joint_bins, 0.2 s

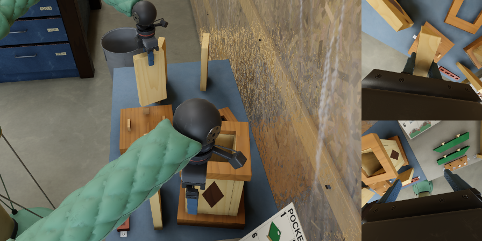R joints 103 36 -90 86 -80 98 -130, 870 -172 512, 0 0 -100, 0 -100 0, 110. L joints 117 80 -119 118 92 -86 -110, 623 507 330, -1 0 -100, 55 -83 -1, 30. Torso joints 711. Camera 901 -590 1175, -10 67 -73, 99 12 -2

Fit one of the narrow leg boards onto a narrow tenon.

128 128 128 128 128 128 128 255 127 131 130 138 126 127 107 0 128
